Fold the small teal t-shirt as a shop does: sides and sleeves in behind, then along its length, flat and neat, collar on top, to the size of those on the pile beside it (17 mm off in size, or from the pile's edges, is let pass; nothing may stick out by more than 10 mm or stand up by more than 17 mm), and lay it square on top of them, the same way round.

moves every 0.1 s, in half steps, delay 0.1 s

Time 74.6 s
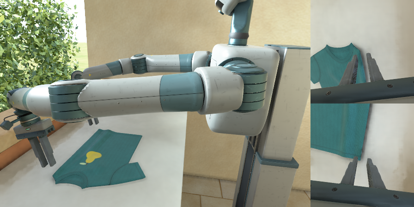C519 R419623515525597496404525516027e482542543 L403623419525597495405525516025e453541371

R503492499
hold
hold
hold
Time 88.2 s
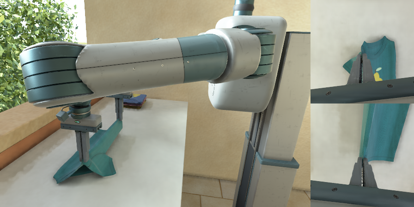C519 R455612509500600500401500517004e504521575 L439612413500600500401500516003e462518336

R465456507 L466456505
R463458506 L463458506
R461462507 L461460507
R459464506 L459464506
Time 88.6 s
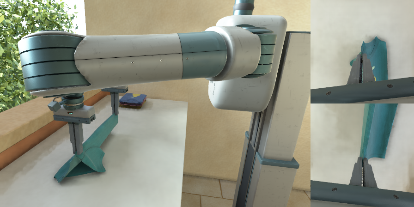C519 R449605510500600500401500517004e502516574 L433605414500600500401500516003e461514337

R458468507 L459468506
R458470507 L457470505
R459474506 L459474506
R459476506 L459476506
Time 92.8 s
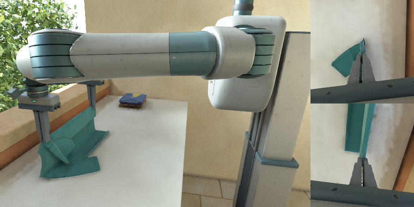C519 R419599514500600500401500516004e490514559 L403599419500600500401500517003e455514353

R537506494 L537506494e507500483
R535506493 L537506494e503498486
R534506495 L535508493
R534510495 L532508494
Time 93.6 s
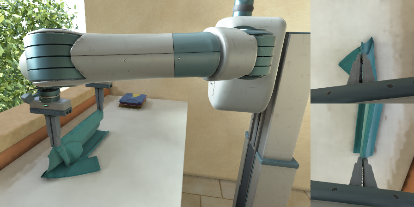C519 R429602513500600500401499516004e495515565 L413602417500600500401500516003e457514347

R522508496 L522508498
R520506497 L519508499
hold
L508502497
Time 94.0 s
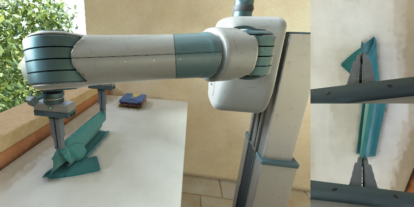C519 R433603512500600500401500516004e496516567 L417603417500600500401500517003e458514345

hold
hold
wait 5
R507502499 L507500499
R510504498 L512504499
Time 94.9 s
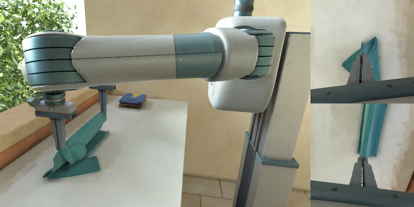C519 R433604512500600500401500516004e496516567 L417604417500600500401500516003e458515344

R514508498 L514506498
R517508498 L517508498
R520510497 L518510496
R520510497 L521510495
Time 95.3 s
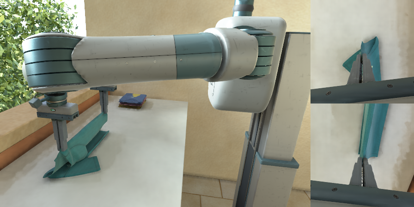C519 R435605512500600500401500516004e497517568 L419605417500600500401500516003e458515344

R522512498 L521512495
R522512496 L522512496
R524514497 L522514496
R524514497 L524514497
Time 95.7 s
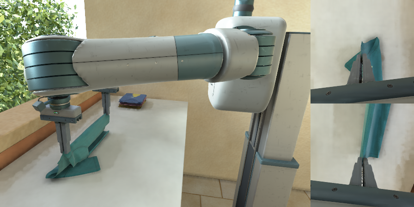C519 R438607511500600500401500516004e498518569 L422607416500600500401500516003e459516342

R524516497e502504501 L524514497
R525516495 L525516495
R527518496 L525518495
R527518496 L528520494
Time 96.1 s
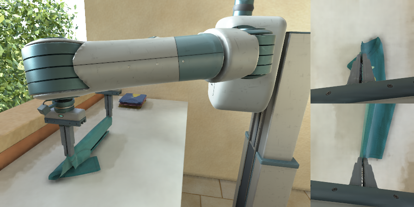C519 R442610511500600500401500516004e499518570 L426610415500600500401500517003e460518341

R527518496501500503500 L527520496501500503500
R527518496 L527518496
R530520495500500504500 L527518496500500504500
R530520495500500504500 L530518495500500504500
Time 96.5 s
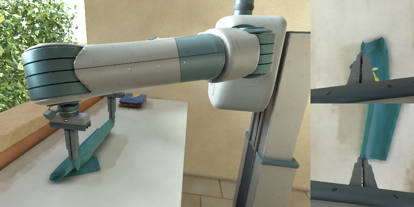C519 R446613510499600501401499516004e500520571 L430613415499600500401499516003e461519339

R530520495500500504500 L530520495502500505500
R530518495502500505500 L531520496502500505500e506508489
R530518495502500505500 L531520493502500505500
R530518495501500507500 L531518493501500507500
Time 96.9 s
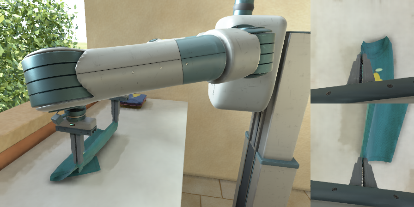C519 R450617509496600501401496516004e502522573 L434617414497600501401497516003e462521337

R531518496501500507500 L532516494501500507500
R534518495503500508500 L531516496500500509500
R534516495502500510500 L532516494502500510500
R532516494502500510500 L532516494502500510500
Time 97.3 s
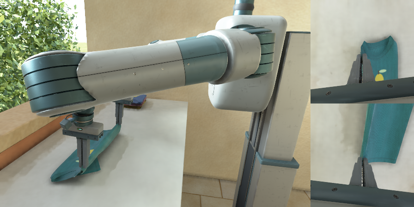C519 R455620509493600502402492516004e504524575 L439620413493600501402493516003e463523335

R532514494501500512500 L532516494502500513500
R532514494502500514500 L532514494502500513500
R532514494503500515500 L532514494502500514500
R531514496502500517500 L532512494503500515500
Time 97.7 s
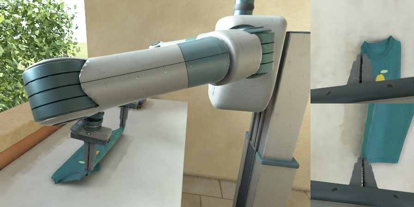C519 R460623508486599502402486516004e507527577 L444623412486599503402486516003e465525332

R531514496503500515500e511518506 L532514494502500517500
R531514496502500517500e512518506 L530512495502500517500
R530512495502500517500 L530514495502500517500
R530512495502500517500 L529512497502500517500
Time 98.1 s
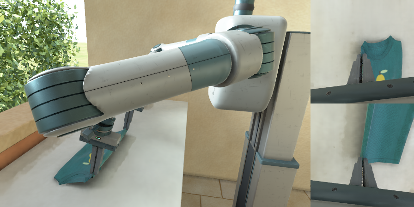C519 R464625507477597504404477516004e509530578 L448625411478597504404477516003e467529329

R530512495502500517500 L527512496502500517500
R527512496504500518500 L527512496502500517500e509526496
R524512497504500518500 L527512496501500519500e507526495
R524512497504500518500 L525514495501500519500
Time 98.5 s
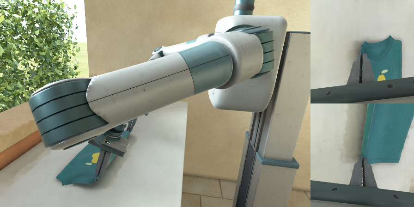C519 R469627506468595505407468515004e512534579 L453627411469595505406468515003e468533328

R522512496502500517500 L524512497504500518500
R522512496502500517500 L522512498502500517500
R520512497502500517500 L520512497502500517500
R519510499502500517500 L518510496502500517500
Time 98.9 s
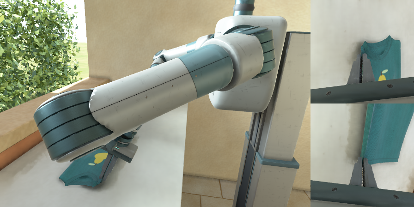C519 R472630506459591507410459514004e514540579 L456630410460591507410459515003e470538327

R517510498502500517500 L517510498502500517500
R515508497503500515500 L515508497503500515500
hold
hold
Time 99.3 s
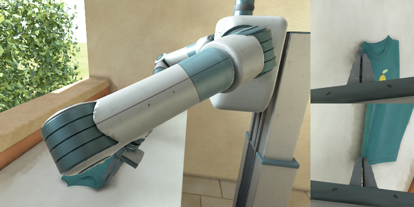C519 R475632505451587508414451514004e517545579 L459631410452587508414451514003e472544327

hold
hold
R500490500499500497500 L500490500499500497500
R499480502497500492500 L497480501499500493500
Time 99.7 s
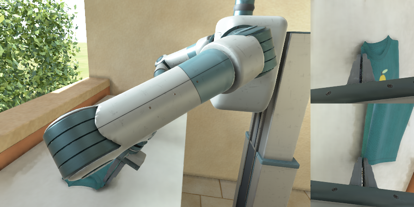C519 R475632505450586509415449514004e517546579 L459632410450586509415449514003e473545327

R495470502498500487500 L495470502498500487500
R495466502497500485500e484452505 L495466502497500485500
R491462500498500483500 L493462501498500483500
R490460502499500481500 L490460502497500480500
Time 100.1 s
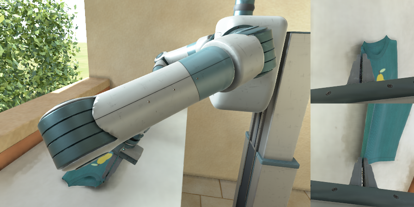C519 R474628505455589508412455514004e516542580 L459628410456589508412455515003e471541327

R487458502497500480500 L486458502497500480500
R485456503498500478500 L486456502496500478500e481438506
R482454504496500478500 L483454502496500478500e482436504
R478452502497500476500 L480452503497500476500
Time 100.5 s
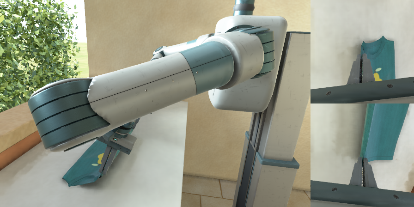C519 R472621506465594506408465515004e513533580 L456621410466594506407466515003e469532326

R477450501497500476500 L478452504497500476500
R474450502497500476500 L475450505497500476500
R471450503497500476500 L472450506496500478500
R470450505497500476500 L470450505496500478500
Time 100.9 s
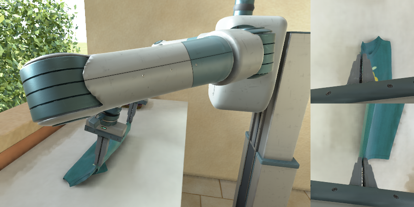C519 R468614506479598504404478515004e510524580 L452614411479598504404479516003e467523327

R468450506496500478500 L466450505496500478500
R463452506495502479500e479458484 L463452506496500478500
R461454507496500482500 L461454507497500480500
R459454506498500483500 L458454507498500483500
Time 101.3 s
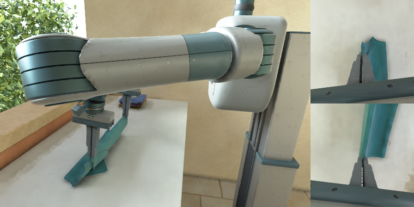C519 R462606507491600502402491516004e508517579 L446606412492600501402491517003e465516330

R456456506498500486500 L456458506498500486500
R453460507499500488500 L454460506498500490500
R452464506 L452464506e486480527
R451468508e481490484 L451468508499500497500e486480527
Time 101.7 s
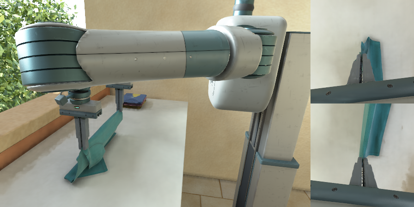C519 R455600508499600501401499516004e504512576 L439600413499600501401499517003e463512333

R450472510e481490481 L449470507
R448474509e482494482 L449474507
R448478509e480494478 L448478509
R448482509e477494475 L448484509
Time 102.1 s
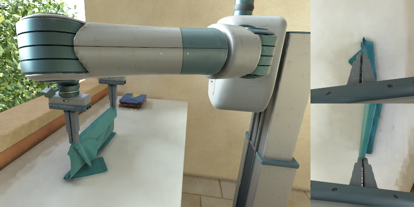C519 R446595510500600500401500516004e501510573 L430595414501600500401501517003e461509337

R449488507 L449488507
R449490507 L451490508
R452492506 L452492506
R455494508 L453494507
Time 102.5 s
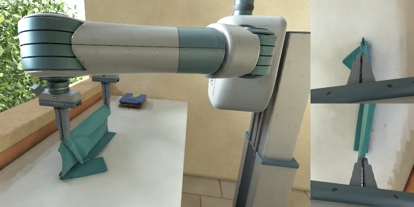C519 R437593511500600501401500516004e498509570 L422593416501600500401501517003e459508341

R458498507 L456498506
R460502508 L459502506
R462504507 L461504505
R466506505 L466506505
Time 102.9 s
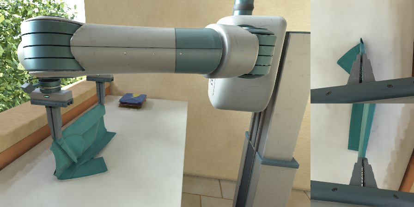C519 R430593513500600500401500516004e495510566 L414593417501600500401501517003e458509345

R470508505 L470508505
R475510505 L476510503
R483508502 L485506503
L493502501
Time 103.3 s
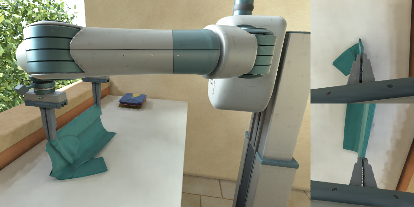C519 R425595514500600501401500516004e493511563 L409595418500600500401500517003e457510349

hold
hold
L503498499
hold
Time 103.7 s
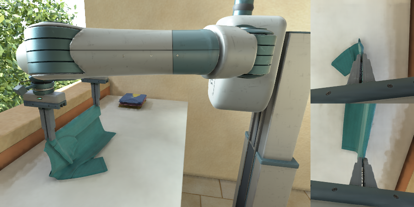C519 R424596514500600501401500516004e493512563 L408595418500600500401500517003e456511349

hold
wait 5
R497498501 L496498500
R490498502 L490498502
R483498502 L483498502
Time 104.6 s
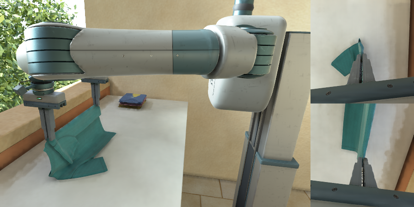C519 R424596514500600501401500516004e493512563 L408595418500600500401500517003e456511349

R478498504 L478500502
R475498505 L474500502
R473498504 L473500504e491500531
R471500503e483506473 L470498505
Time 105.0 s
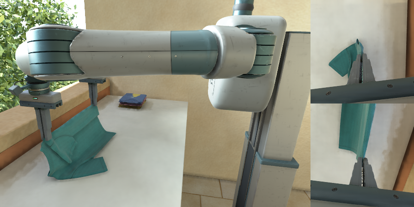C519 R420596514500600501401500516004e491512560 L404596419501600500401500517003e456512352

R470500505e480502469 L470498505
R470498505e482502470 L471498503
R473498504 L473500504
R478502504 L478502502
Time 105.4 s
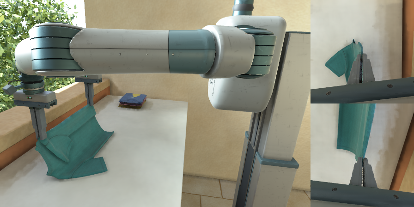C519 R415596515500600500401500516004e489512557 L399596420501600500401500517003e455511356

R480500503 L481500501
L488498501
hold
hold
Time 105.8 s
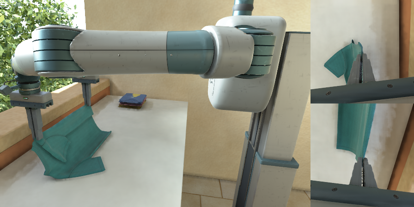C519 R411596516500600501401500516004e487513554 L395596420500600500401500517003e454512359

hold
hold
L503498499
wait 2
R509498500 L510498498
R517498498 L517498498
R524500497 L522500496
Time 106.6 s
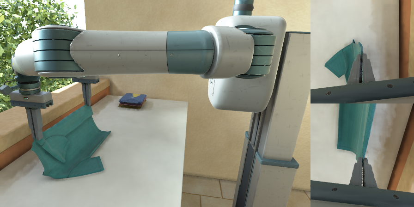C519 R412596516500600501401500516004e487513554 L396596420500600500401500517003e454512359

R527500496 L529500497
R532502494 L532502494
R534504495 L535504493
R537506494 L535506493
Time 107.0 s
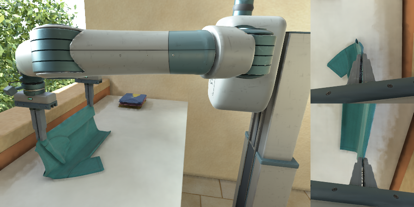C519 R416597515499600501401499516004e489513557 L400597420500600500401500517003e455512356

R537508494 L537508494
R539510493 L539510493
R539510493 L539510493
R541510494 L541510494
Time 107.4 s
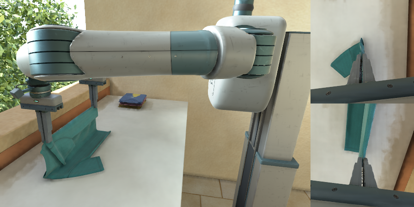C519 R421599514499600501401499516004e491513560 L405598419500600500401500517003e456512352

R542508493499500502500 L541508494500500500500
R541508494 L540508492501500503500
R539508493500500504500 L539508493500500504500
R537510494502500505500 L537510494501500507500
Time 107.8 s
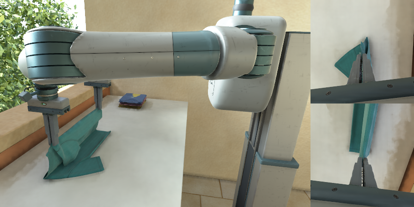C519 R428600513498600501401498516004e494514564 L412600418499600500401499517003e457513348

R534512495501500507500 L535512493501500507500
R531512496501500507500 L532512494503500508500
R530512495500500509500 L530512495503500508500e507504483
R527512496502500510500 L527510496503500508500e507500483
